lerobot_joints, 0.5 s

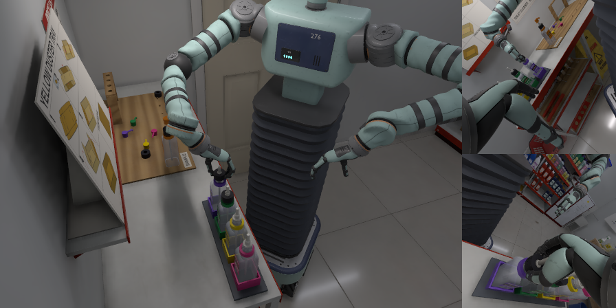R joints 64 35 -60 68 133 -91 -50, 486 -83 175, 0 -1 -100, -39 92 -1, 27, tips 12 20 104, 18 59 105, 3 60 105. L joints 65 85 -90 131 78 -30 14, 338 212 182, 0 0 -100, -50 87 0, 81, tips 13 10 103, 18 -89 104, 3 -90 105. Torso joints 402. Base. Camera 1122 280 879, -68 -35 -65, -47 89 1
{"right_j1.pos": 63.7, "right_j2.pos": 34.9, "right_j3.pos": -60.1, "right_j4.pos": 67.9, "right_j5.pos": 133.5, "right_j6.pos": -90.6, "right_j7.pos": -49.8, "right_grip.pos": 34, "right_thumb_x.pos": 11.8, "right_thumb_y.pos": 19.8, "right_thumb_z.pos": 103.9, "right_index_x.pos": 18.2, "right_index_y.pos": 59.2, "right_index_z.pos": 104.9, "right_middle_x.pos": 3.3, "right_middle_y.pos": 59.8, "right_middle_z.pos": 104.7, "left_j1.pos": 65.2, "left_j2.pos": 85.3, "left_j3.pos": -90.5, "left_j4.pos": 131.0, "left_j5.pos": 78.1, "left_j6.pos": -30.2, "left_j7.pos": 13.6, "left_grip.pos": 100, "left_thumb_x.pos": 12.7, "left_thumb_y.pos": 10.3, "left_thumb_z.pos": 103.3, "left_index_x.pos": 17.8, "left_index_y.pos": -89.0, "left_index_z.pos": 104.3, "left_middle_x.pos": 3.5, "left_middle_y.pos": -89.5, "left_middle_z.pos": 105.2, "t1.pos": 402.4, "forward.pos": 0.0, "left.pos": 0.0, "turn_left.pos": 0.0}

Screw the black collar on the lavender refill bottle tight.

{"right_j1.pos": 60.5, "right_j2.pos": 48.3, "right_j3.pos": -67.1, "right_j4.pos": 95.8, "right_j5.pos": 89.7, "right_j6.pos": -54.0, "right_j7.pos": 12.0, "right_grip.pos": 17, "right_thumb_x.pos": 13.6, "right_thumb_y.pos": 24.9, "right_thumb_z.pos": 103.1, "right_index_x.pos": 17.0, "right_index_y.pos": 54.3, "right_index_z.pos": 104.0, "right_middle_x.pos": 3.9, "right_middle_y.pos": 57.4, "right_middle_z.pos": 104.6, "left_j1.pos": 65.2, "left_j2.pos": 85.2, "left_j3.pos": -90.5, "left_j4.pos": 130.9, "left_j5.pos": 78.2, "left_j6.pos": -30.2, "left_j7.pos": 13.5, "left_grip.pos": 100, "left_thumb_x.pos": 12.7, "left_thumb_y.pos": 10.3, "left_thumb_z.pos": 103.3, "left_index_x.pos": 17.8, "left_index_y.pos": -89.0, "left_index_z.pos": 104.3, "left_middle_x.pos": 3.5, "left_middle_y.pos": -89.5, "left_middle_z.pos": 105.2, "t1.pos": 402.5, "forward.pos": 0.1, "left.pos": 0.1, "turn_left.pos": 0.0}
